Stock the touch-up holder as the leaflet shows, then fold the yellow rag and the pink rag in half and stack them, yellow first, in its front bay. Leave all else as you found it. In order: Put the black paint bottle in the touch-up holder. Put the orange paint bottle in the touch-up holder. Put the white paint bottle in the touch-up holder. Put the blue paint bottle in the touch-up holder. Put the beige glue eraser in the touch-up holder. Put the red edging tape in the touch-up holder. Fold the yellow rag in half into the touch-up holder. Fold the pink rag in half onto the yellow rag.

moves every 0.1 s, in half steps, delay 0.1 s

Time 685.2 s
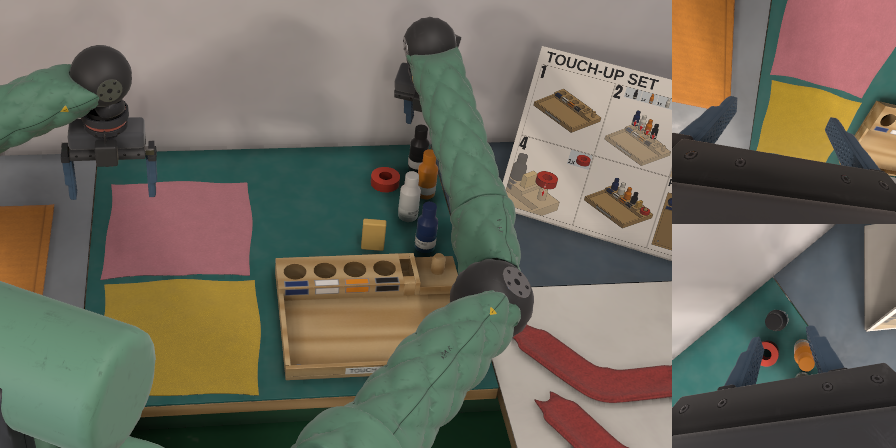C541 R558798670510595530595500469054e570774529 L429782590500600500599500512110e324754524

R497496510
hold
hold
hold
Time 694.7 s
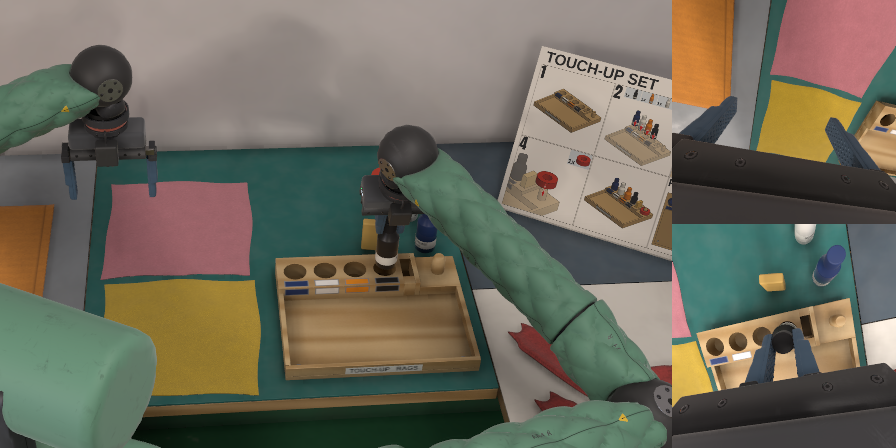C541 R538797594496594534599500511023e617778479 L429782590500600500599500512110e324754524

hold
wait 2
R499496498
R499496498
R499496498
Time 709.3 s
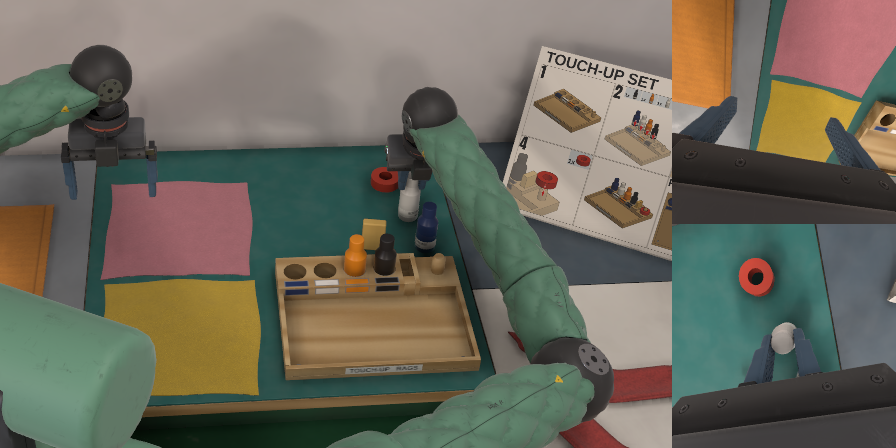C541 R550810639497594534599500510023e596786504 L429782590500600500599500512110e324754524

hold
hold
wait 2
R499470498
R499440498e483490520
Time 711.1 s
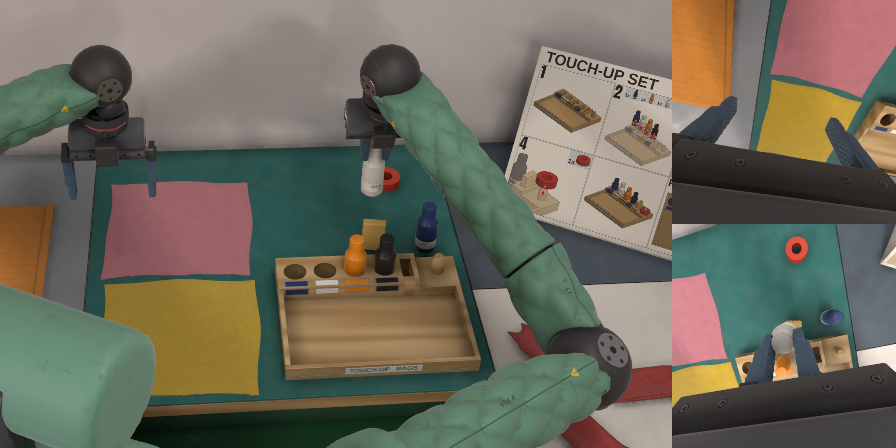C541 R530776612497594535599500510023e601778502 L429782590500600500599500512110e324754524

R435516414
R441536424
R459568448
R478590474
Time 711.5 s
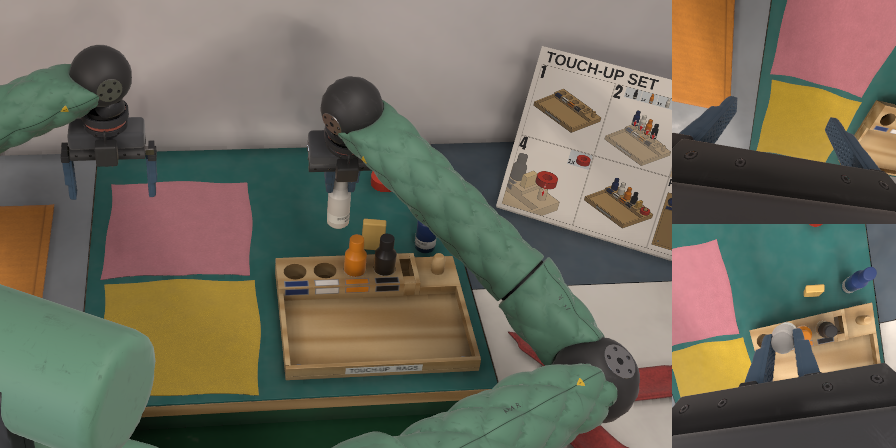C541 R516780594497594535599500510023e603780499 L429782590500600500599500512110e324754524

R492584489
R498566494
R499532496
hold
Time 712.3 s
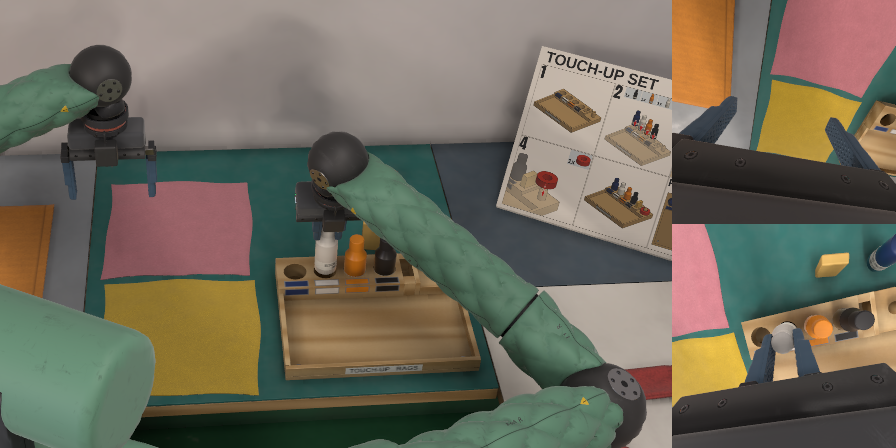C541 R513800591496594534599500510023e605786493 L429782590500600500599500512110e324754524

R499534498
R499530498
R498518497
hold
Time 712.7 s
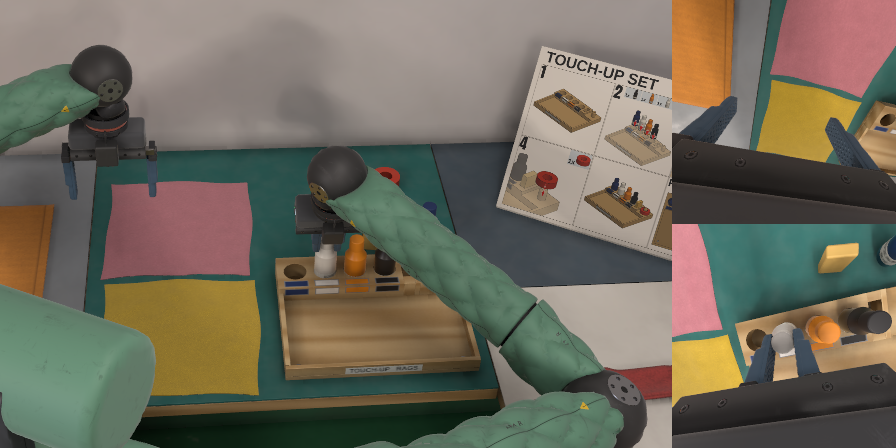C541 R513807591496594534599500510023e606789491 L429782590500600500599500512110e324754524

hold
R499496498
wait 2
R499496498500500500512
hold
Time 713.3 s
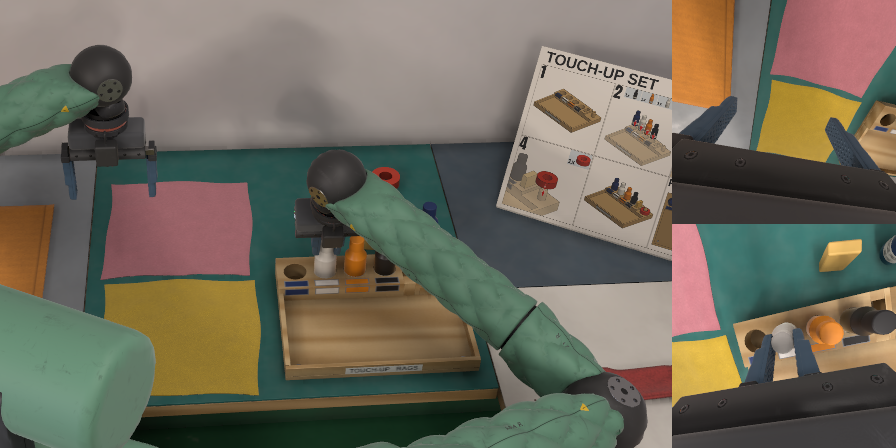C541 R513808591496594534599500510023e606789491 L429782590500600500599500512110e324754524

hold
hold
R498484497e489510508
R498462497
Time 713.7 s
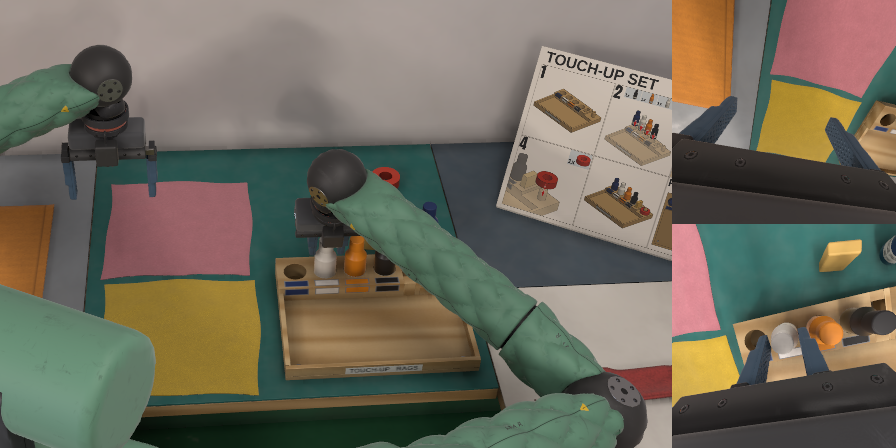C541 R513808591496594534599500510035e606789491 L429782590500600500599500512110e324754524

R499438498
R503418500
R521420512500500500504
R548440527
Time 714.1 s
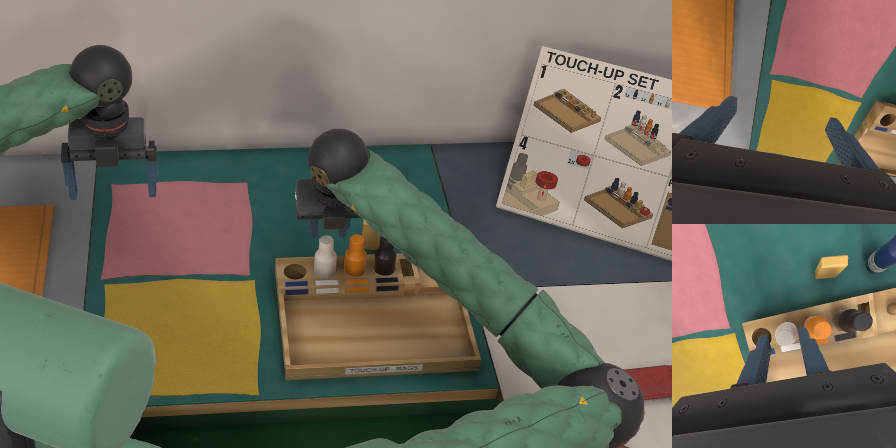C541 R514796592496594534599500511035e605786494 L429782590500600500599500512110e324754524

R569464538500498500508
R579482546
R582494546502500499504
R582496546
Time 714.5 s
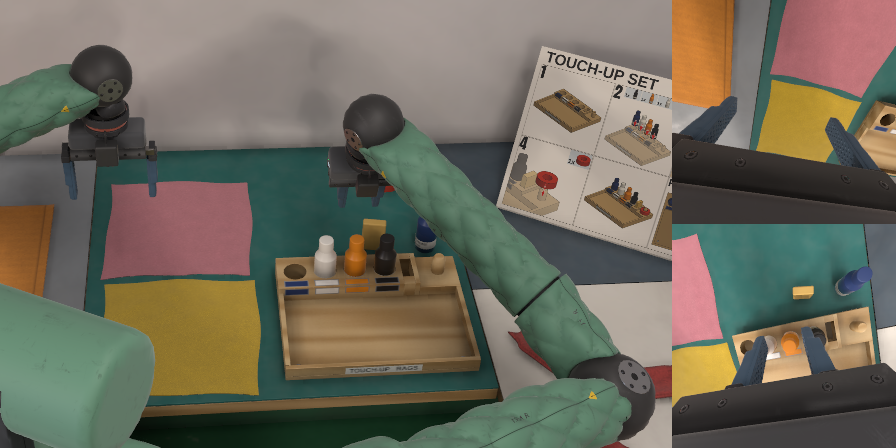C541 R527788600496594534599501511043e608781492 L429782590500600500599500512110e324754524

R583496548502500499504
R582496546
R574510542500500500503
R566534538e494518502
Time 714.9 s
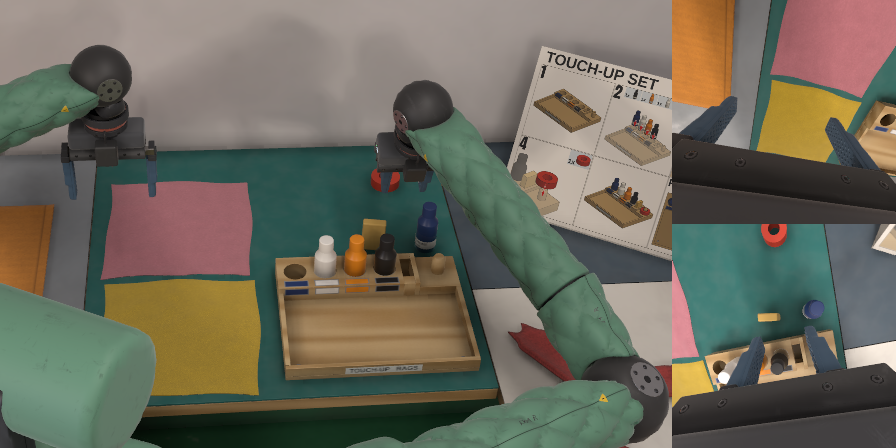C541 R546788610496594534599500512051e610778490 L429782590500600500599500512110e324754524

R544550525
R519550508
R503536500
R498514497
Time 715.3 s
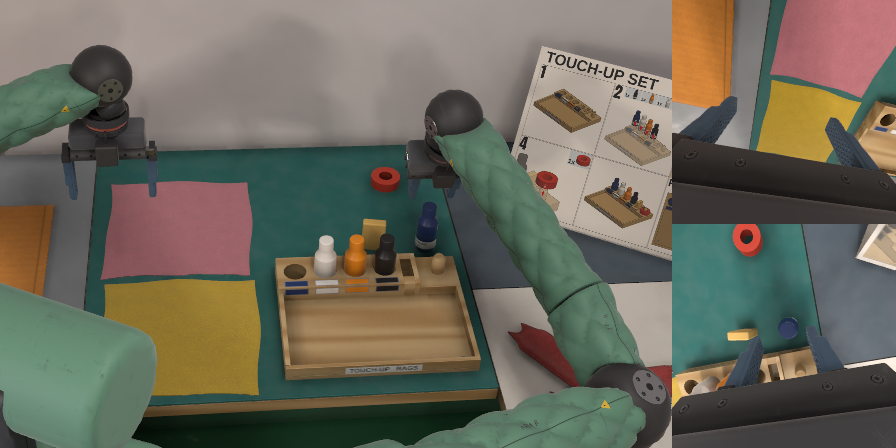C541 R557798616496594534599501512054e611780487 L429782590500600500599500512110e324754524

hold
hold
R499496498
R500506503
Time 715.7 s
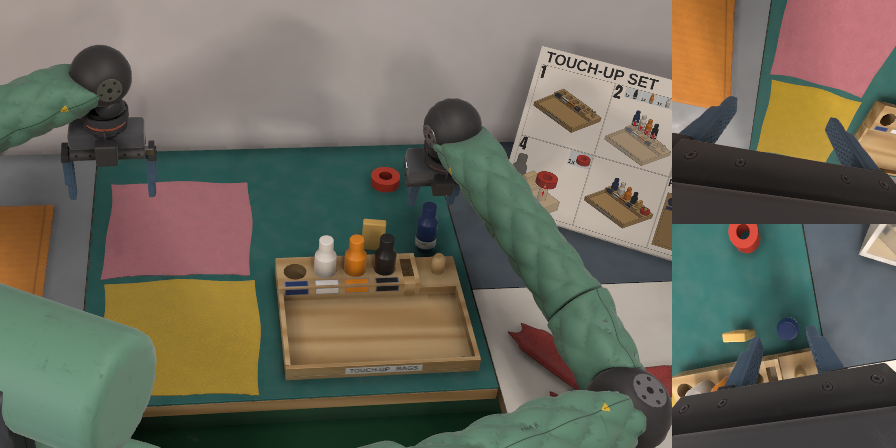C541 R557800616496594534599500511054e611781487 L429782590500600500599500512110e324754524

R502522509502502499500
R502536509
R501542504
R499530498
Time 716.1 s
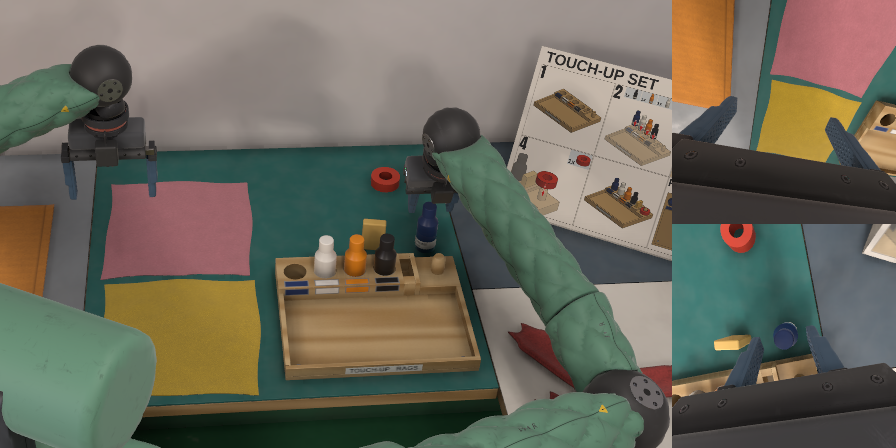C541 R557807618497594534599500511054e611783487 L429782590500600500599500512110e324754524

R498512497
R498500497500500500500
hold
hold
R499494498500500500460
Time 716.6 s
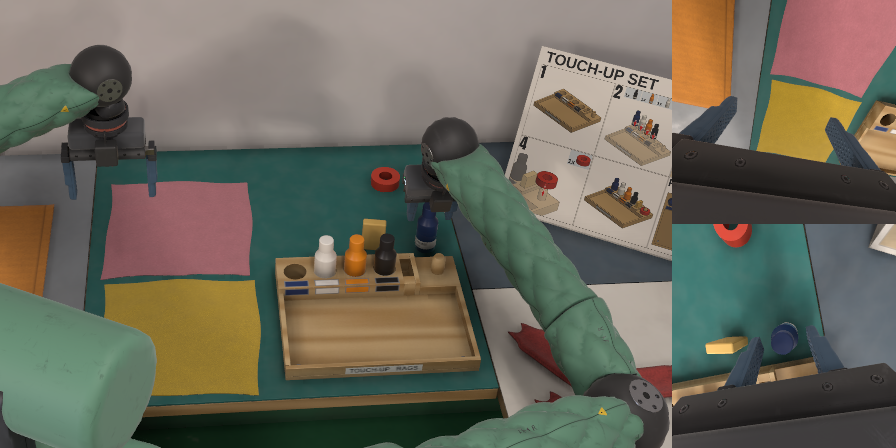C541 R557810618497594534599500511054e611784486 L429782590500600500599500512110e324754524

R499494498500500500460
R499496498500500500460
R498496497500500500460
R499496496500500500476
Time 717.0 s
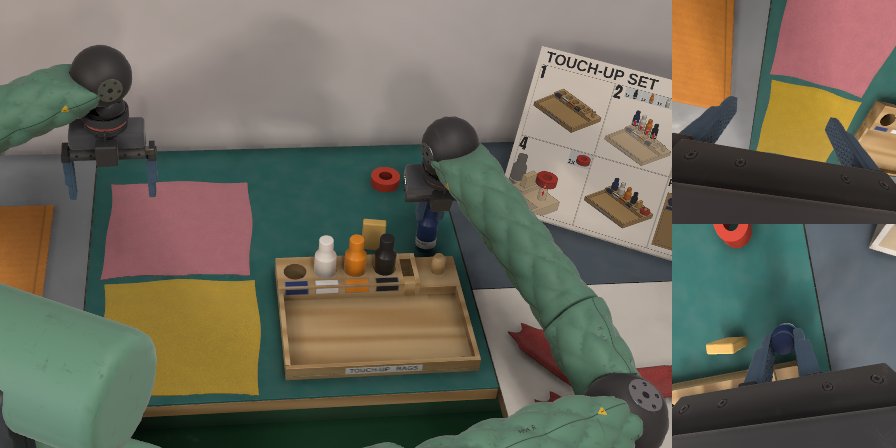C541 R557810618496594534599500511024e611784487 L429782590500600500599500512110e324754524

hold
hold
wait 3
R499472498
R499444498
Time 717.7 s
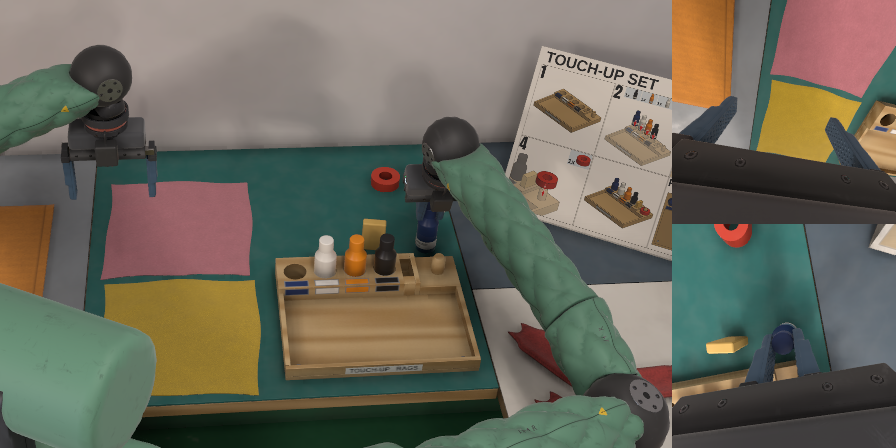C541 R557810618496594534599500511023e611784486 L429782590500600500599500512110e324754524

R496416498
R496398498
R498390497
R496392495
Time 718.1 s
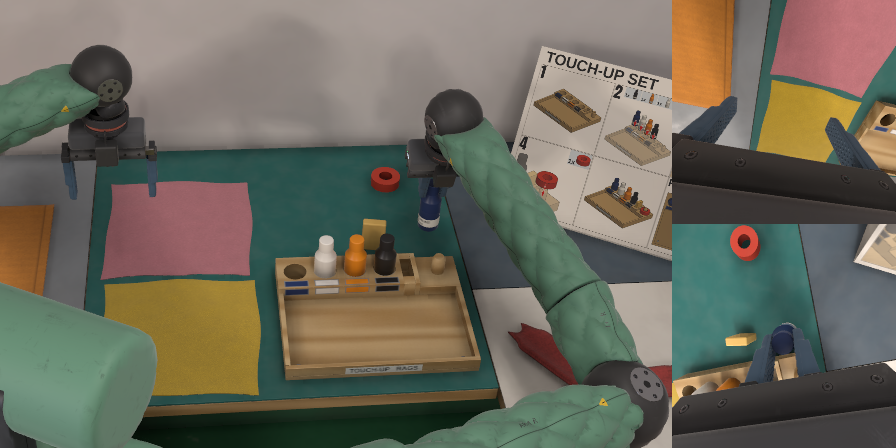C541 R557794618496594534599500511023e610779489 L429782590500600500599500512110e324754524

R487394492
R472406486e473486540
R446434471
R419468458
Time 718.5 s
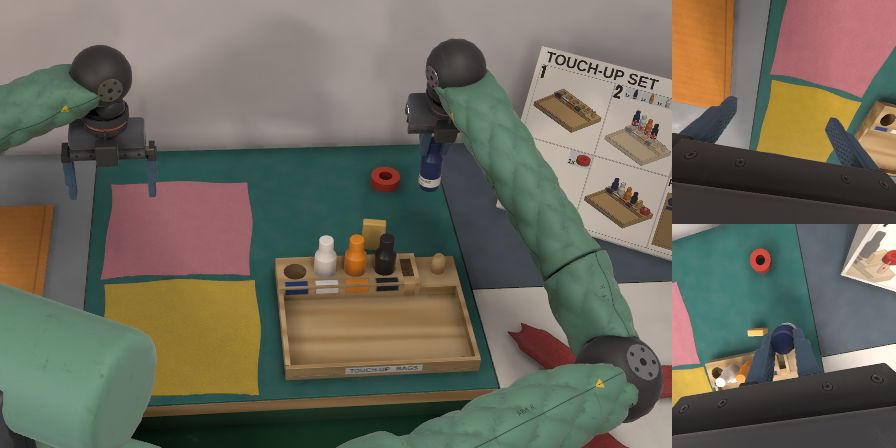C541 R554772617496594534599500511023e607773495 L429782590500600500599500512110e324754524

R410486453
R408494451
R404498449e481504522
R407498452e482490523
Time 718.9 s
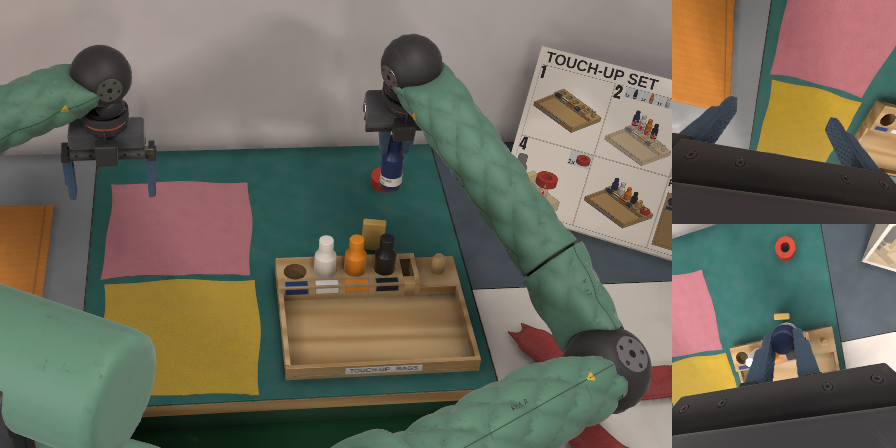C541 R536769608497594534599500510023e605774499 L429782590500600500599500512110e324754524

R406498451
R408498451
R408508451
R414520455e476496525
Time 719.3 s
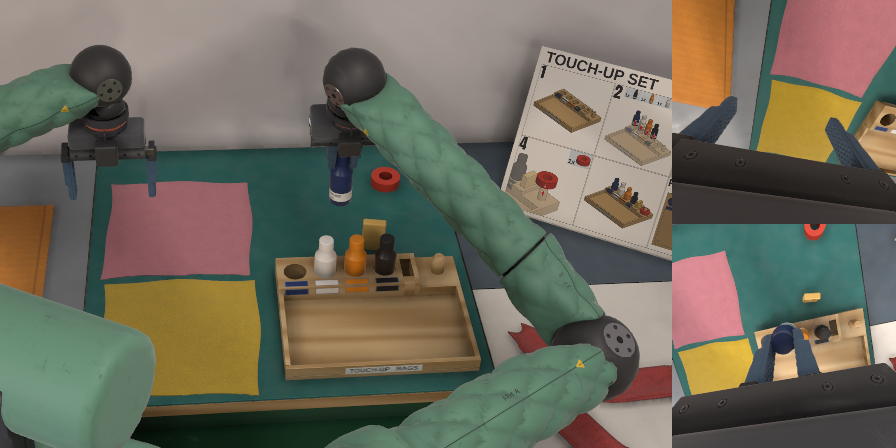C541 R515769597497594534599500510023e601773503 L429782590500600500599500512110e324754524

R438550467499500498500e492500509
R463574478e498526497
R483594488e503542488
R496594495
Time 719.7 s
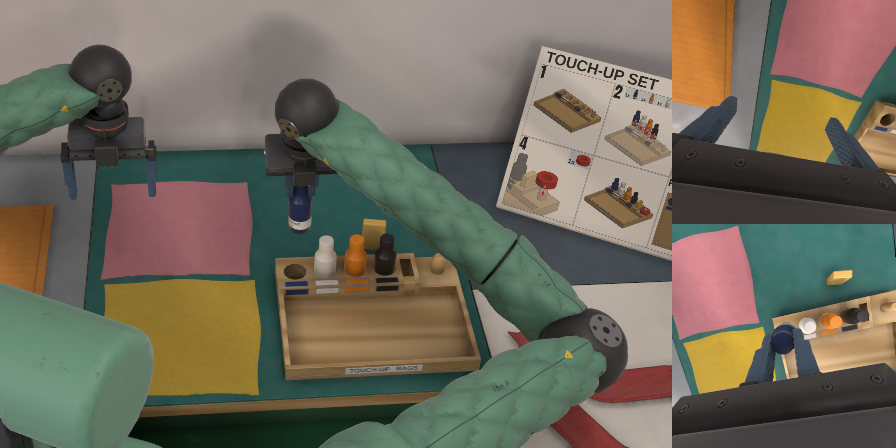C541 R501780590498594534599499510023e599774505 L429782590500600500599500512110e324754524

R499580498
R498560497
R498528497
R498504497
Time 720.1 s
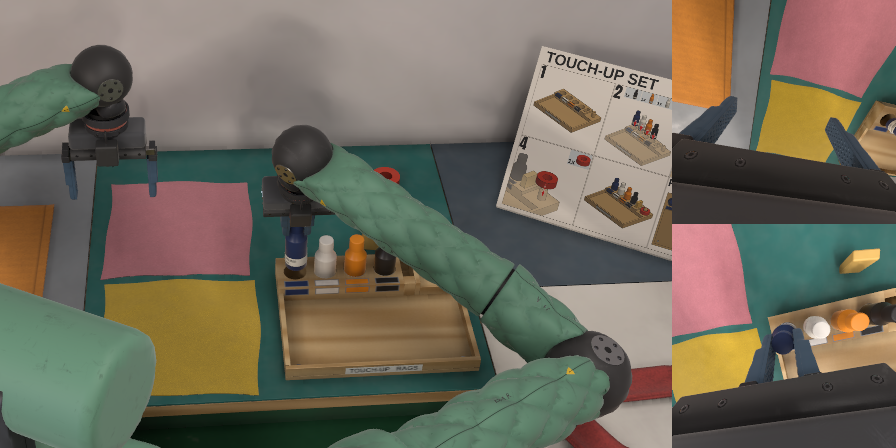C541 R501799590497594534599499511023e601780501 L429782590500600500599500512110e324754524

hold
hold
R499512498
R499528498
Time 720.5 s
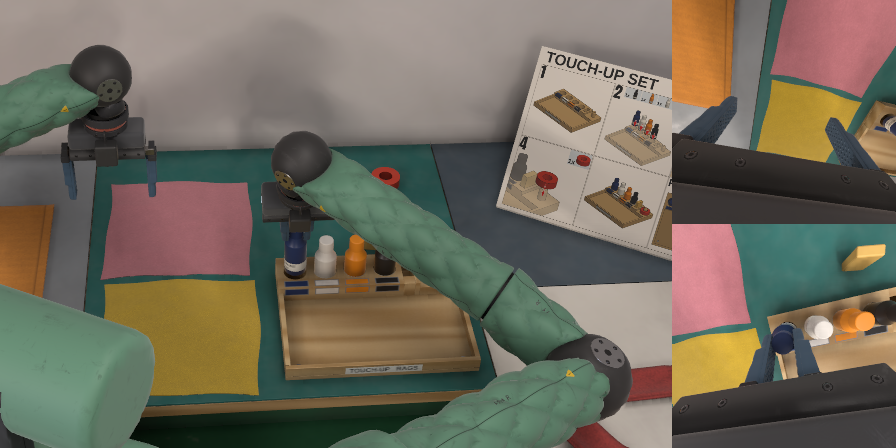C541 R501800590497594534599499511023e601781501 L429782590500600500599500512110e324754524

R499534498
R499532498
R498518497
hold
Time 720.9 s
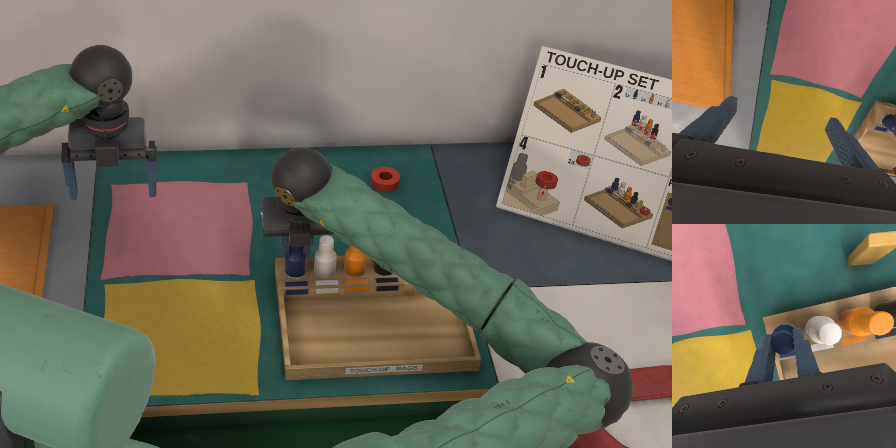C541 R501808590497594534599499511023e601783499 L429782590500600500599500512110e324754524

hold
hold
R499498498500500500512
hold
hold
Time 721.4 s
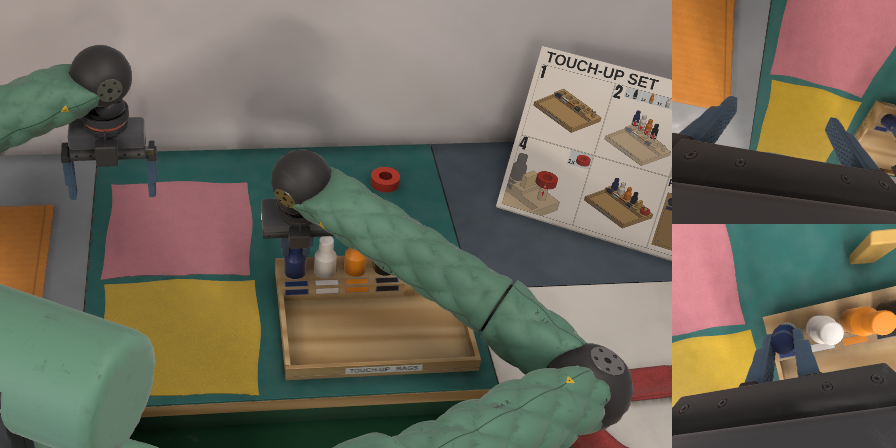C541 R501808590497594534599499511031e602784499 L429782590500600500599500512110e324754524

hold
R499482498
R498456497
R505434504497500500503
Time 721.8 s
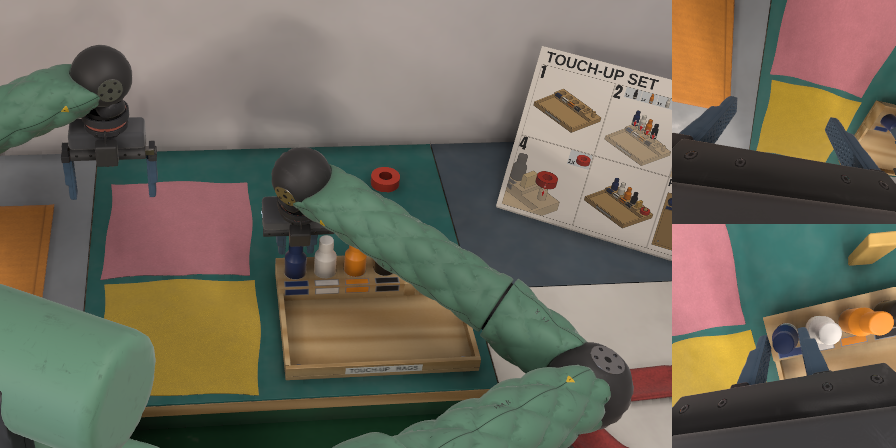C541 R501806590497594534599499511035e602783499 L429782590500600500599500512110e324754524

R520420513492504499500
R538438527482508499508
R555472544472512499500
R567500552467514500507
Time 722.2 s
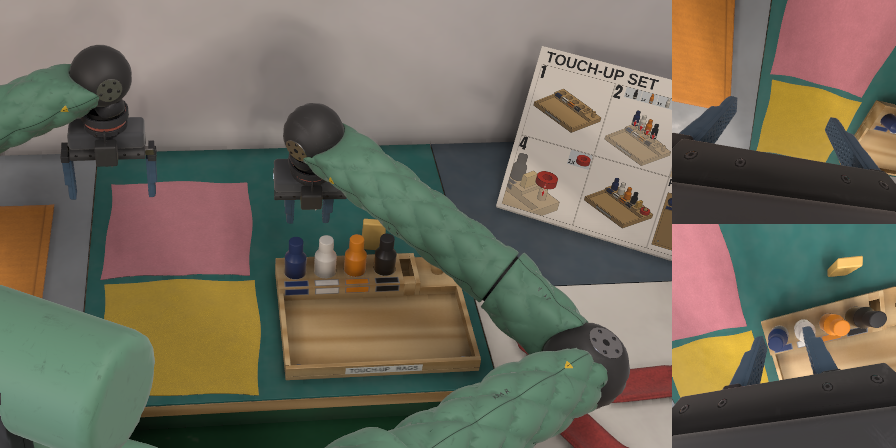C541 R505793593498596527600500508046e600778503 L429782590500600500599500512110e324754524

R570510553467514500500e474482532
R570508553467512500507e478452534
R570506553467514500500e476436538
R564516549470514500506e472450536
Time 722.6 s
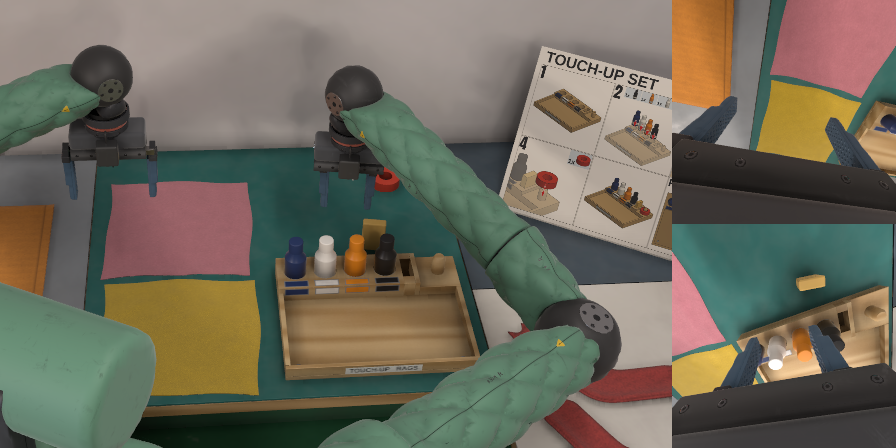C541 R523796607499600498600501497060e597771508 L429782590500600500599500512110e324754524

R558538544473512500500e466464538
R541552532480508500500e467488532
R519556516491504502500
R504544502
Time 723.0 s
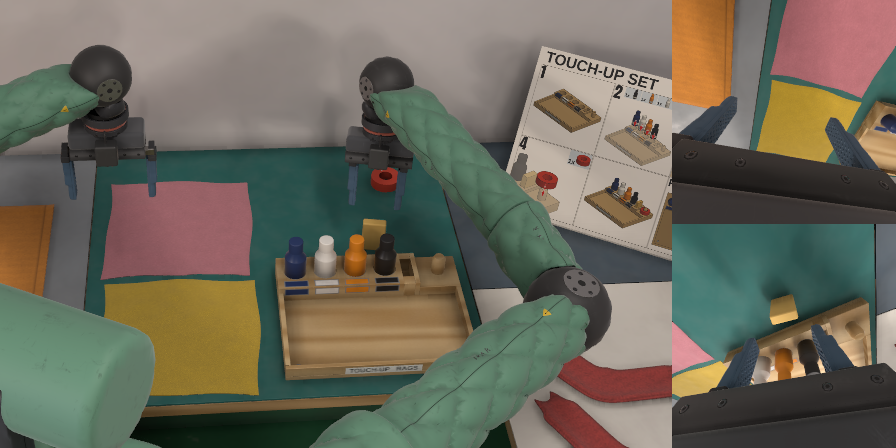C541 R534805616497598479599500489066e593762514 L429782590500600500599500512110e324754524

R500518497
hold
hold
hold
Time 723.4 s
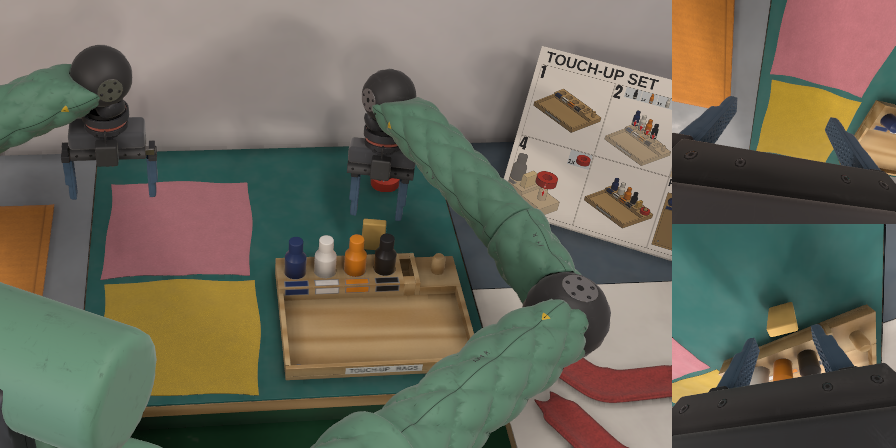C541 R534809616497598480599501488066e593765513 L429782590500600500599500512110e324754524

R497518500499496498500
R497538500499494498500
R497544500499492498500
R499540498502492499500
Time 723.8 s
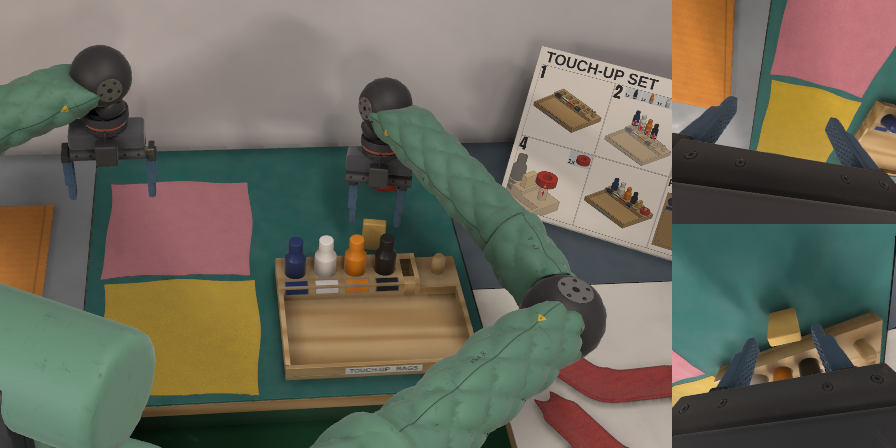C541 R534815616498598479600500492066e592766514 L429782590500600500599500512110e324754524

R498524497
R498504497500498500500
hold
hold
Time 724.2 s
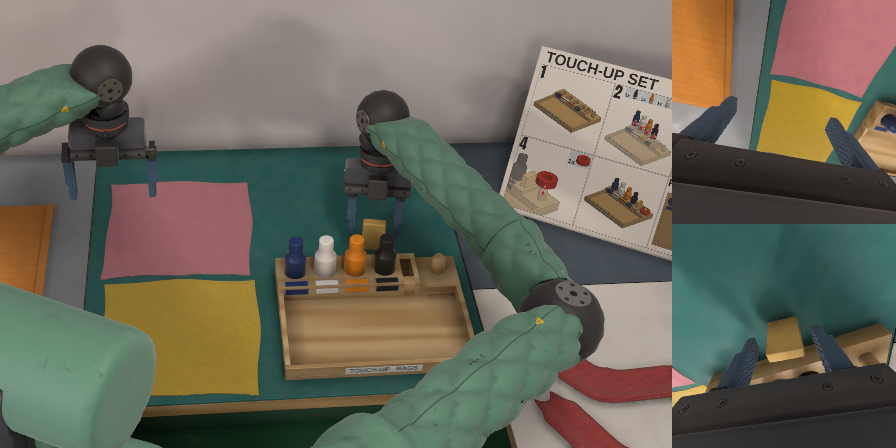C541 R534820616499598479600500495066e591768514 L429782590500600500599500512110e324754524

R499496498500500500460
R499496498500500500460
R499496498500500500460
R498496497502500499460
R498496497502500499460
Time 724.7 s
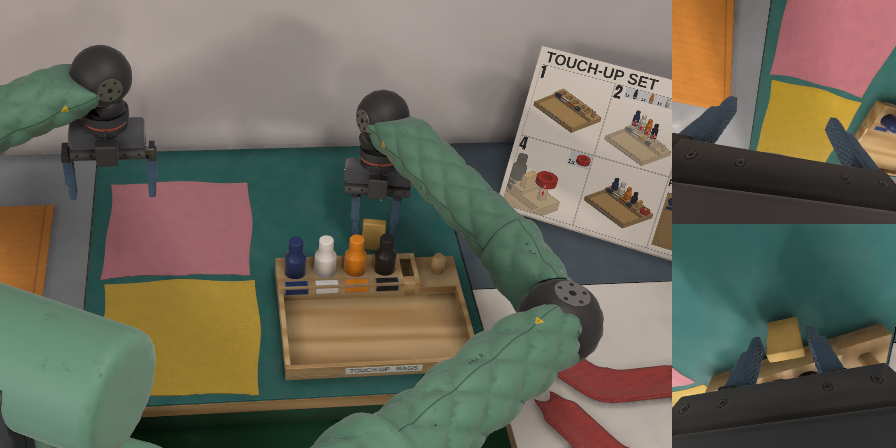C541 R534820616499598479600500495053e591768514 L429782590500600500599500512110e324754524

R499496498500500500490
R499496498500500500490
R499496498500500500490
hold
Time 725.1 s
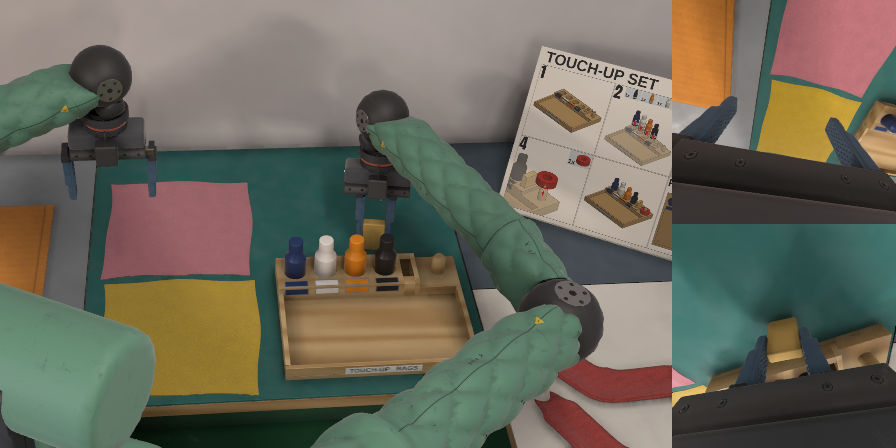C541 R534820616499598479600500495037e591768514 L429782590500600500599500512110e324754524

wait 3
R498470497
R498442497500502500500
R499418496
R501408492500506500500
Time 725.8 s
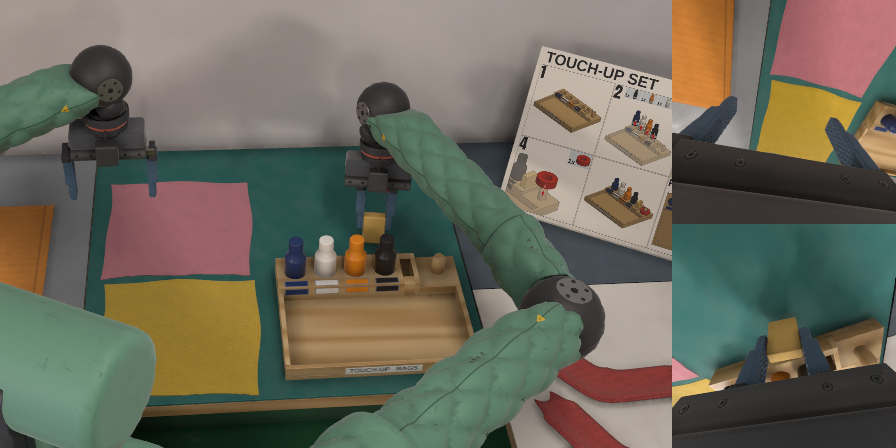C541 R534814617499598479600500494037e592766514 L429782590500600500599500512110e324754524

R503420488500518500500e498462507
R508446481500530500500e508464497
R512466479500536500500e511478492
R510480477500536500500
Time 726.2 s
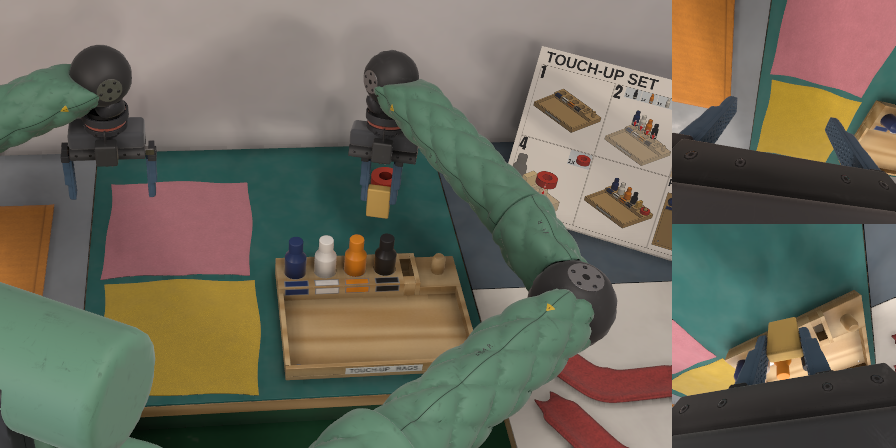C541 R535800615497598479599499485037e595758512 L429782590500600500599500512110e324754524

R509488478500536500500
R507490480500534500500
R509494478500534500500
R510494477500536500500
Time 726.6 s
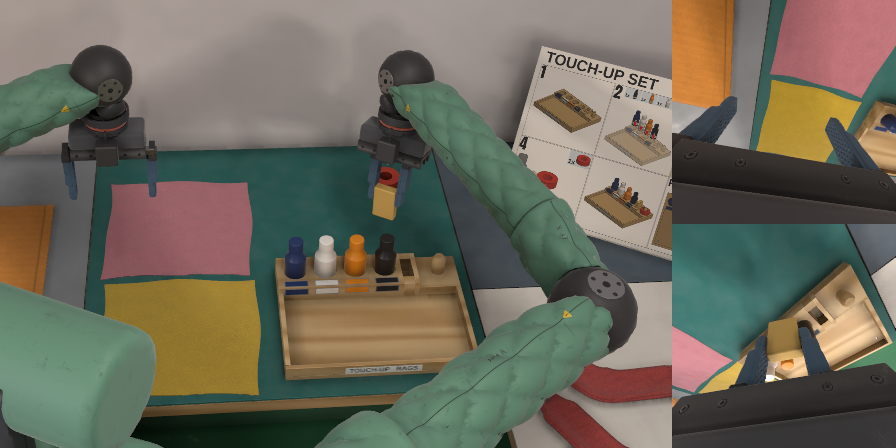C541 R537796610491598481590499455037e599757507 L429782590500600500599500512110e324754524

R510494477500536503500
R512496479501536502500
R510496480500534500500
R509496478500534500500
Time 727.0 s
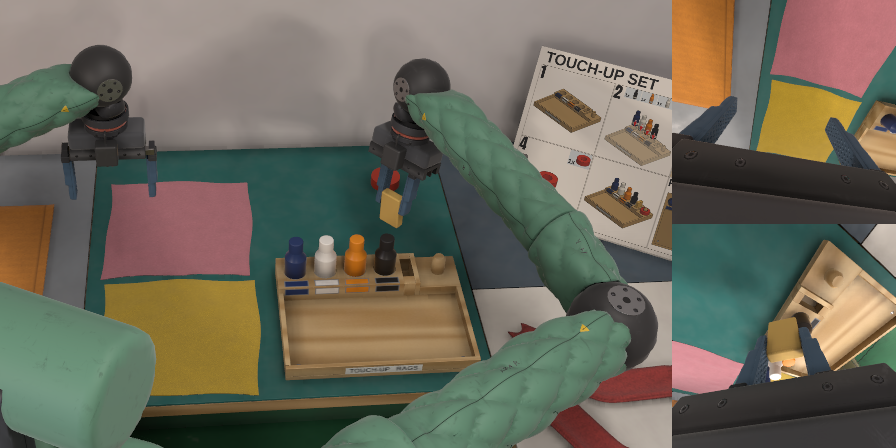C541 R540796606486598485574500433037e605758501 L429782590500600500599500512110e324754524

R509496478500536500500
R512496479500536500500
R512498479500536500500
R510502480500534500500
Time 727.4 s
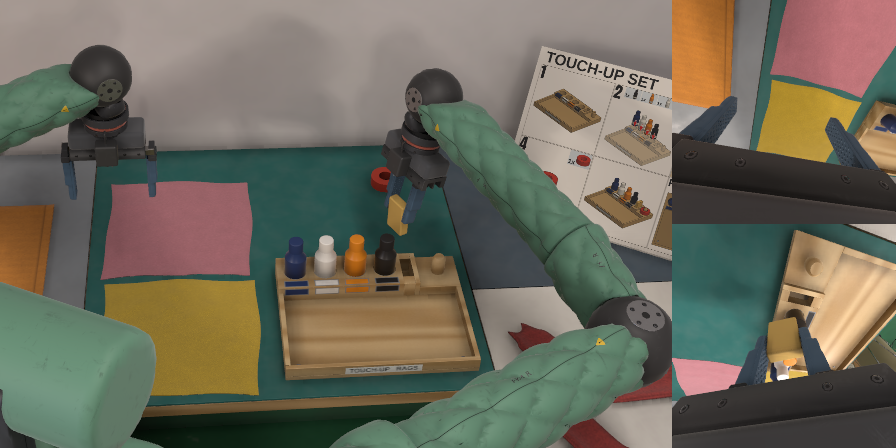C541 R543796601482598489553500415037e610758495 L429782590500600500599500512110e324754524

R510506480500536500500
R512510479500536500500
R512520479500534500500
R510532480501532502500
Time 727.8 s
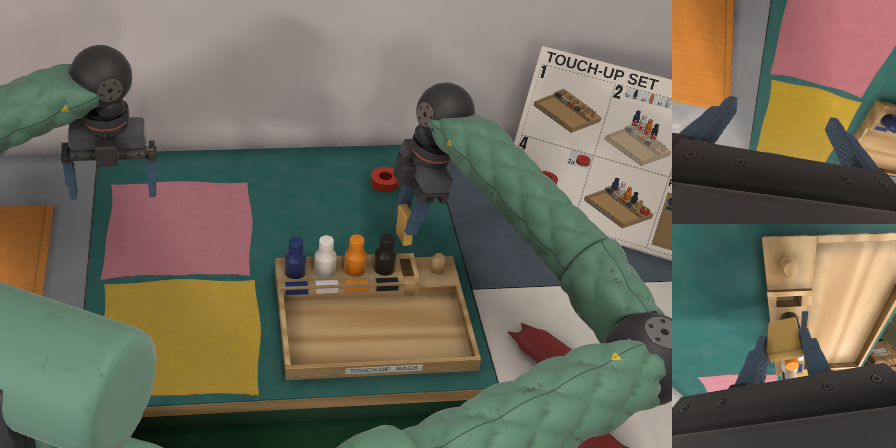C541 R546798597480598494528500404037e614758488 L429782590500600500599500512110e324754524

R508544487500522500500
R502546493500510500500
R500530497
hold
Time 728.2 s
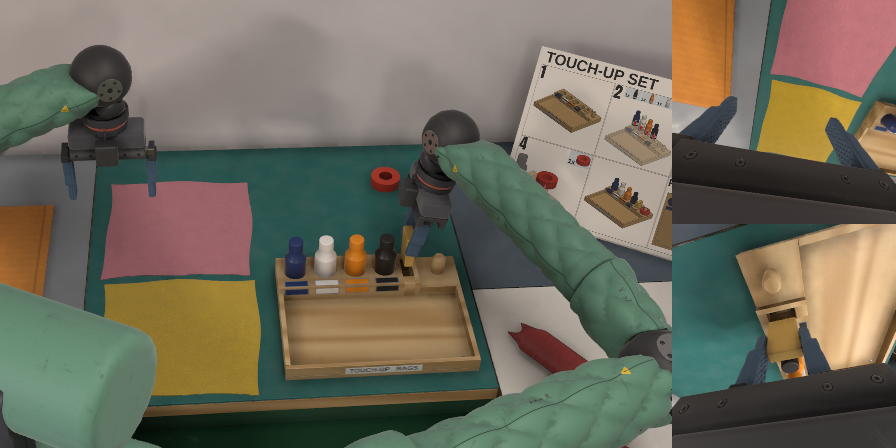C541 R547808595479598497511500401037e617761483 L429782590500600500599500512110e324754524

R498496497
hold
hold
R499500498
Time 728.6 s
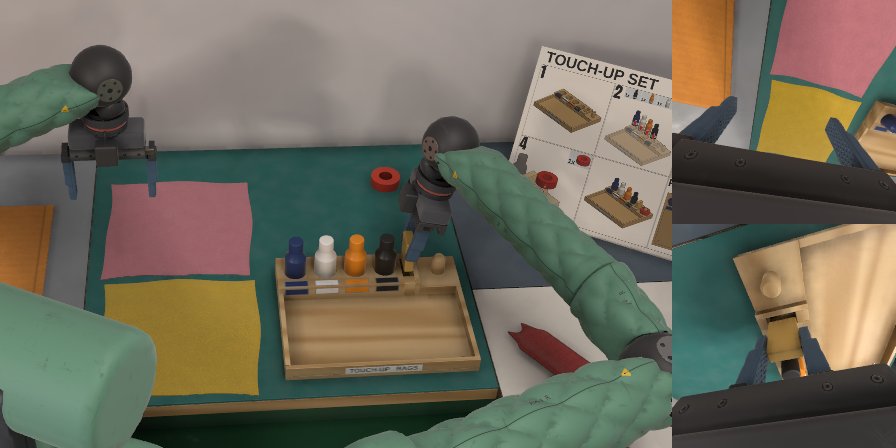C541 R547809595479598498511500401037e617761483 L429782590500600500599500512110e324754524

R499504498
R499506498
R499506498
R499506498
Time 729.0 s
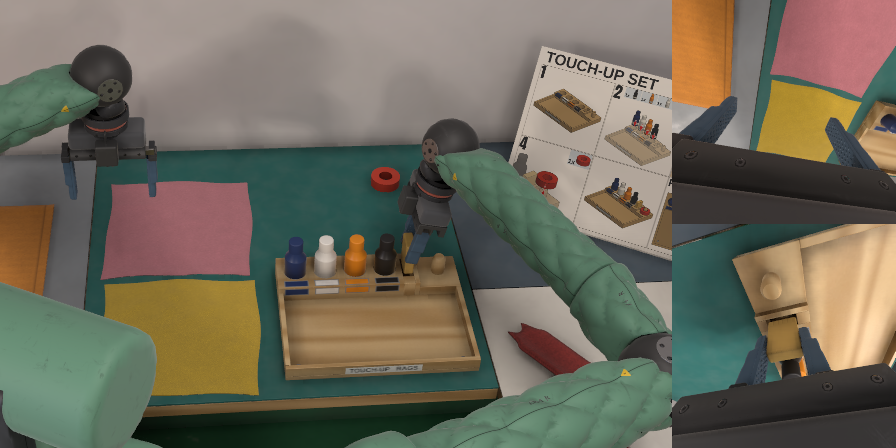C541 R547810595479598498511500401037e617761483 L429782590500600500599500512110e324754524

R499506498
hold
hold
hold
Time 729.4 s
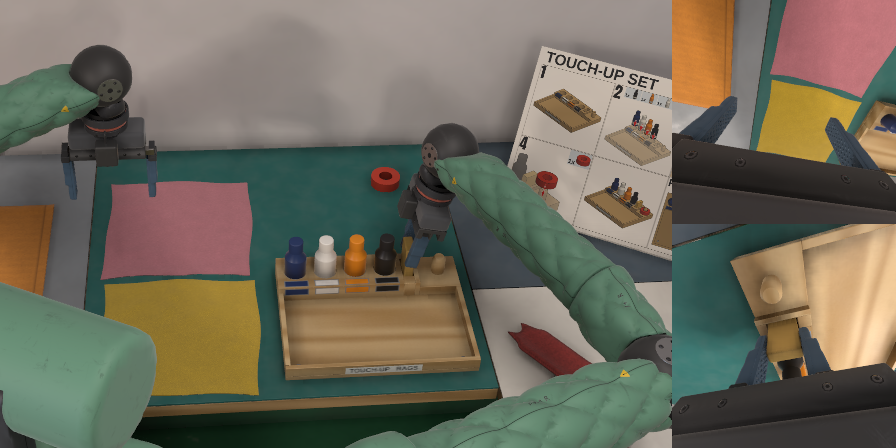C541 R548813595479598498511500401037e617762483 L429782590500600500599500512110e324754524

R498506497
R498516497
R499520498
R499518498
